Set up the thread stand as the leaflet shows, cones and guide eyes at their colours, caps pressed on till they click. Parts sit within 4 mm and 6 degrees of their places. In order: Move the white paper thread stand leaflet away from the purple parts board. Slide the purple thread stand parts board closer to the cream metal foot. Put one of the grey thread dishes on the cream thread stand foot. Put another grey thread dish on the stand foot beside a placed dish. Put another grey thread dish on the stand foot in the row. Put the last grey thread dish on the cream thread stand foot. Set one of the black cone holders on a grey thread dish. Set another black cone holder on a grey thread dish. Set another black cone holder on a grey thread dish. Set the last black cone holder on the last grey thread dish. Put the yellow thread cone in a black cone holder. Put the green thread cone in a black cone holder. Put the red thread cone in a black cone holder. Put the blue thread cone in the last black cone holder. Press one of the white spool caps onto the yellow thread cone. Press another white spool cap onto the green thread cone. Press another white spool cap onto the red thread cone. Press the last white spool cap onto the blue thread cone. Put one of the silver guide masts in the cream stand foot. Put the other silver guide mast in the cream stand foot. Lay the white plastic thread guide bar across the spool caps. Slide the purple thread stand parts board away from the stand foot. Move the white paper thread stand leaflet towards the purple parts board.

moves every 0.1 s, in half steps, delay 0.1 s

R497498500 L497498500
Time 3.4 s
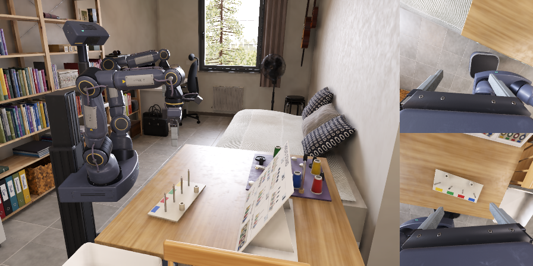C518 R476589501500600500503500400110e399536513 L446577674500600500503500400110e370535665

R497494500 L497494500
R497484500e500486500 L497484500e500486500
R499470501e500468500 L497470500e500468500
R499456501e500458500 L497458500e500458500
R497448500e500458500 L497450500e501458501
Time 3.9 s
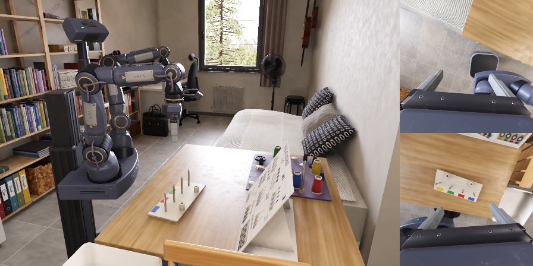C518 R477584501500600500503500400110e399533513 L446572674500600500503500400110e370531665

R497450500e500458500 L499450501e501458501
R497452500e500456500 L499452501e500456500
R499458501e500458500 L497458500e500458500
R499456501e500458500 L497456500e500458500
R497458500e500460500 L497458500e500460500
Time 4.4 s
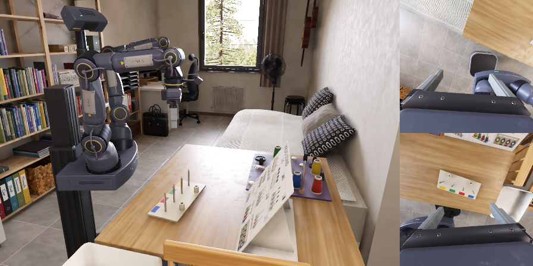C518 R477571501500600500503500400110e400521513 L446559674500600500503500400110e370520665

R497458500e500460500 L497458500e500460500
R497458500e500458500 L499458501e500458500
R497460500e500458500 L499460501e499458499
R497468500e500458500 L497468500e499460499
R499478501e500468500 L497478500e496468498
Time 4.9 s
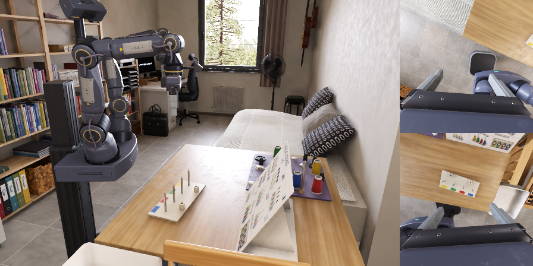C518 R476560501500600500503500400110e400510513 L446548674500600500503500400110e370508665

hold
L497498500
hold
hold
R497498500
B500498497
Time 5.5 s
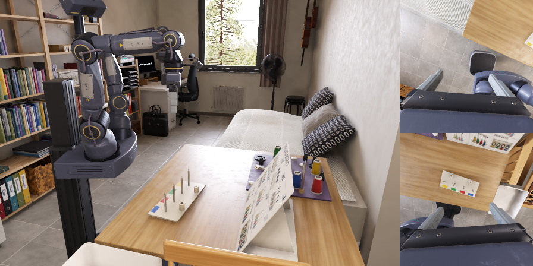C518 R477558501500600500503500400110e399506513 L446547674500600500503500400110e370504665

B499489486
B497476469
B495465453
B494457442
B494454438
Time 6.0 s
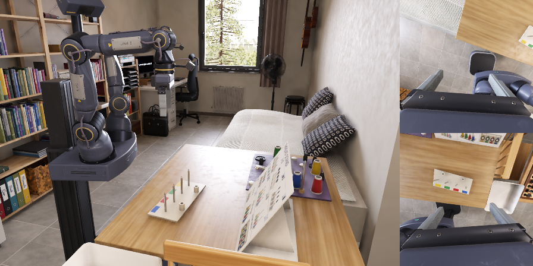C518 R468558483500600500494500400110e392506501 L452547659500600500495500400110e375504656

B494457442
B495463450
B497474466
B499488484
hold
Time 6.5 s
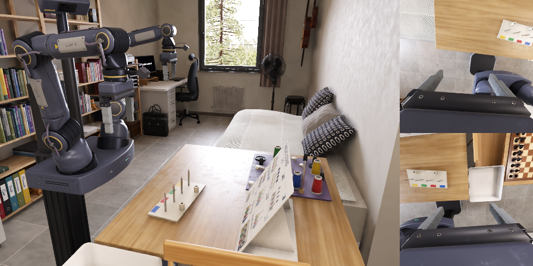C518 R441558444500600501475501403110e371506478 L459546619500600501475501403110e385504632

hold
hold
hold
hold
hold
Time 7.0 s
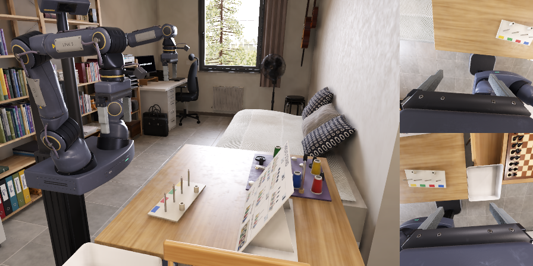C518 R441558444500600500474500403110e370506477 L460547619500600500475500403110e385504632

hold
R511508498499500496500 L513510488499500496500
R527520491498500491500 L531524472498500491500
R545530487496500487500 L550538457495500486500
R553534484495500483500 L564546445495500480500
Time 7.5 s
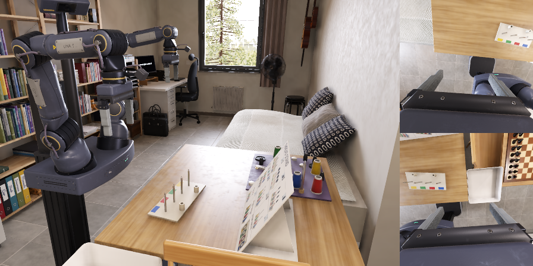C518 R444560443503600499474500403110e371506477 L464549616503600499475500403110e387504632

R559540482495500480500 L571550438494500478500
R563542481494500478500 L573550437494500478500
R569544481493500477500 L573552437494500478500
R569542481493500477500 L574552439494500478500
R568542479494500476500 L574552439493500477500
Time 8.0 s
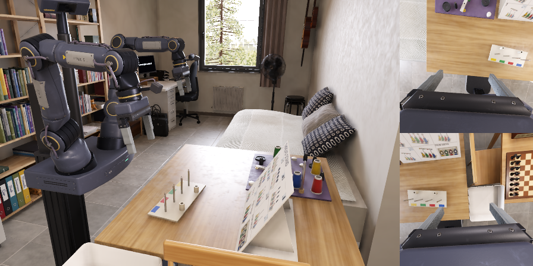C518 R461572438521598495475500403110e378507475 L483563599521598495475500403110e399505633

R568542479494500476500 L573550437493500477500
R568542479494500478500 L573548437496500477500
R567542482494500478500 L573550437496500477500
R569544481494500476500 L574552436493500477500
R569542481494500476460 L574550439493500477500
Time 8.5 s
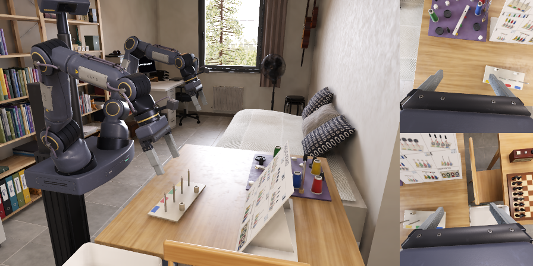C518 R480584432540591490475500403110e388511471 L504578582540591490475501403110e417508631

R568542479493500477460 L574548439493500477500
R568542479493500477460 L573550437496500477500
R567540482494500478500 L571548438496500477500e572530457
R569540481494500476460 L573550437493500477460
R569540481494500476460 L575550440493500477460
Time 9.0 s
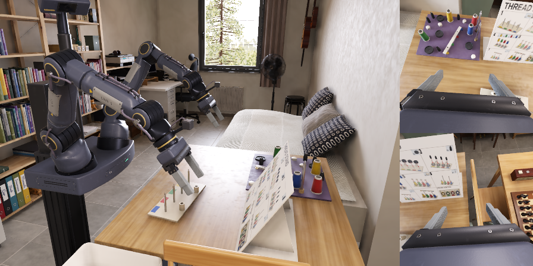C518 R499596426557580485475500403086e399519466 L524591565557581486475501403110e436515622

R566540481493500477460 L574548439496500477460
R566540481493500477460 L571546438496500477500
R566540481493500477460 L573548437493500477460
R566540481494500478472 L574548439493500477460e548558419
R563536483494498478500 L571546441496500477460e548566425
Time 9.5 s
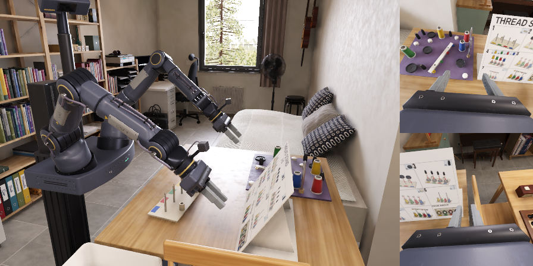C518 R518608421573566481475500403014e410533457 L545606547572567481475500403070e452525602

R557532486495498480500 L568544444496500477460
R550528484495500483500 L565542447494500478460
R537522491495500486500 L549530461494500484463
R524514494496500490500 L532518476496498490500
R510504499 L516504491499498493500
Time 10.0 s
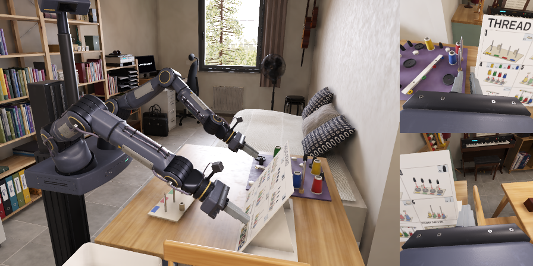C518 R534618416583552479475500403000e418551450 L562618532582553478475500403008e463543587

R501498501500500497500
L498498504
hold
hold
hold
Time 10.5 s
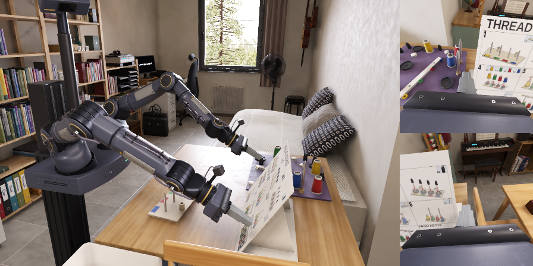C518 R535619416584550479475500403000e418554449 L564619531584550479476500403000e464546585

hold
R498494504 L497496503
R497494506 L496496504
hold
L498498504
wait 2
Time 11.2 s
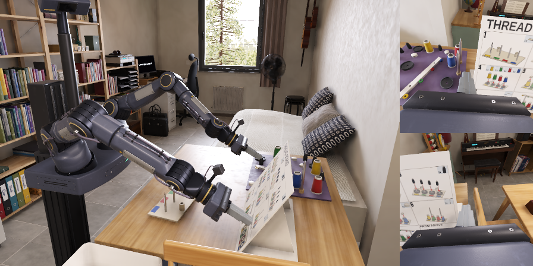C518 R535618416584550479475500403000e418553449 L564619531584550479476500403000e464546585

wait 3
R512504505 L510506496
R528512507 L522514488
R541522506 L535524485
R544524504 L540524485
R535520500 L533520489
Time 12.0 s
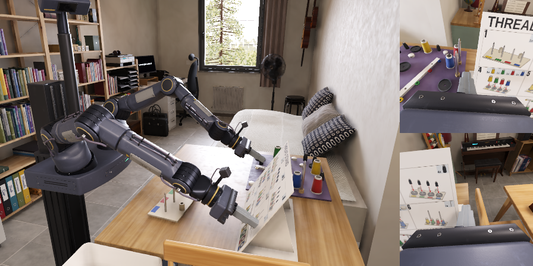C518 R541621417584550479475500403000e423559451 L569622529584550479476500403000e466552582

R523512498 L520512495
R509504498 L508504500
R501498501
hold
hold
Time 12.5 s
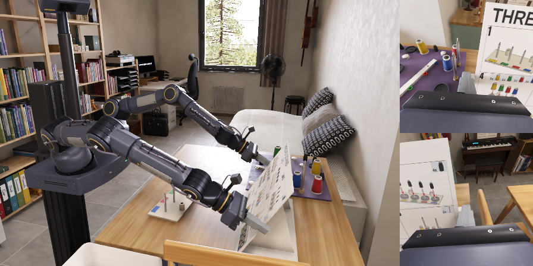C518 R547625416584550479475500403000e428567454 L575625527584550479476500403000e468560580

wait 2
R498498504
R498498507 L496498498
R501498516 L493498490
R502496520 L491498484
R503496521 L491500484
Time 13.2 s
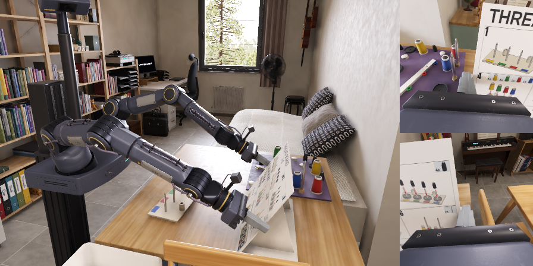C518 R547625418584550479475500403000e428566454 L575625525584550479476500403000e468561579

R502498520 L494500487
L492500485
R503498519 L489500485
hold
hold
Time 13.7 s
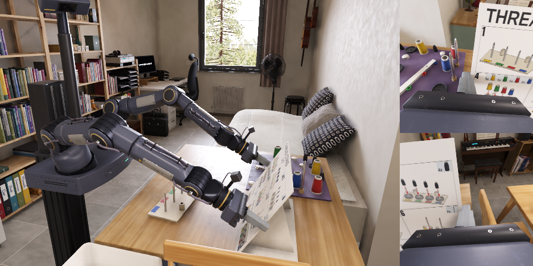C518 R547625419584550477474499403000e429564456 L575625524585550481477501403000e468561577

R504498526 L487500480
R506496530 L487498474
R507482532 L487484474
R507468532 L484466474
R503454524 L482452468496508501500
R498452515 L477452459
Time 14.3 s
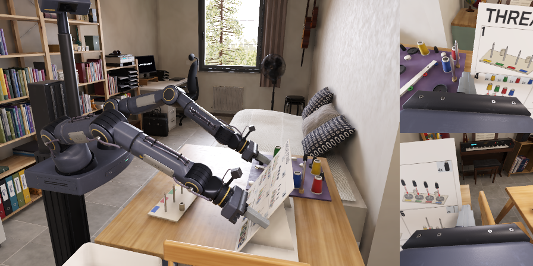C518 R547621419583550476473499404000e429561457 L575622524585550482478502402000e467560577

R489464497503496500500 L470462440
R478484482 L463480423496508501500
R474500475504496499500 L459496416
R476510476504498499500 L460506417497510500500
R488524495 L468520437
